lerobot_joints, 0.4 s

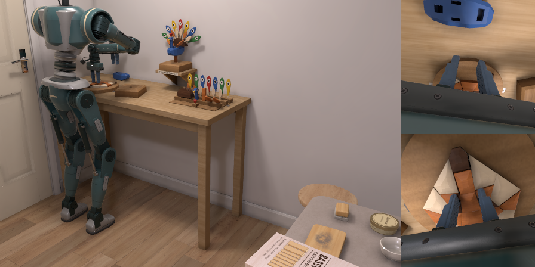R joints 64 -3 -99 94 -115 85 100, 277 105 52, -4 0 -100, -2 100 0, 34. L joints 65 30 -71 93 -111 96 51, 478 123 141, 0 0 -100, -12 -99 0, 31. Torso joints 479. Base. Camera -1414 -1844 643, 78 52 -36, 56 -83 0
{"right_j1.pos": 63.6, "right_j2.pos": -3.2, "right_j3.pos": -99.2, "right_j4.pos": 94.5, "right_j5.pos": -114.7, "right_j6.pos": 84.6, "right_j7.pos": 99.6, "right_grip.pos": 31, "left_j1.pos": 65.3, "left_j2.pos": 29.9, "left_j3.pos": -71.5, "left_j4.pos": 92.9, "left_j5.pos": -111.1, "left_j6.pos": 96.4, "left_j7.pos": 51.5, "left_grip.pos": 28, "t1.pos": 478.8, "forward.pos": 0.0, "left.pos": 0.0, "turn_left.pos": 0.0}

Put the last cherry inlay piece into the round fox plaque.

{"right_j1.pos": 63.9, "right_j2.pos": -3.2, "right_j3.pos": -98.9, "right_j4.pos": 94.8, "right_j5.pos": -114.4, "right_j6.pos": 85.0, "right_j7.pos": 99.7, "right_grip.pos": 31, "left_j1.pos": 65.3, "left_j2.pos": 29.8, "left_j3.pos": -71.4, "left_j4.pos": 92.9, "left_j5.pos": -111.1, "left_j6.pos": 96.4, "left_j7.pos": 51.5, "left_grip.pos": 28, "t1.pos": 478.8, "forward.pos": 0.0, "left.pos": 0.1, "turn_left.pos": 0.0}
